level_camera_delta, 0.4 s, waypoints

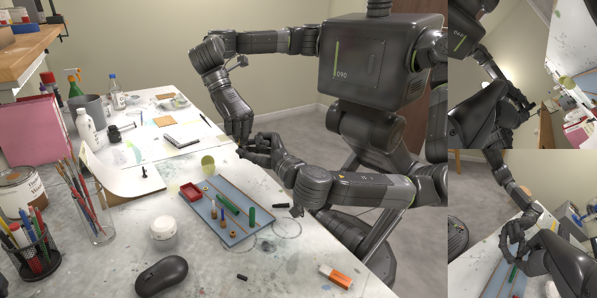R 29 324 638, 1 100 6, 60 4 -80, 0, tips 15 38 124, 16 55 126, 6 44 71, -10 40 63, -21 39 57. L 36 353 638, -90 -2 43, -43 7 -90, 6, tips 15 -35 124, 24 -56 126, 6 -56 125, -11 -43 56, -22 -42 51. Base. Camera 511, -2 48 88, 100 4 0

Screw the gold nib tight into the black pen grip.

R501499500501585503500t501503499i500496499r500500500l501500500 L500500500500500500494t501484494i498508497m499506497r500500500l500500500 B500500500
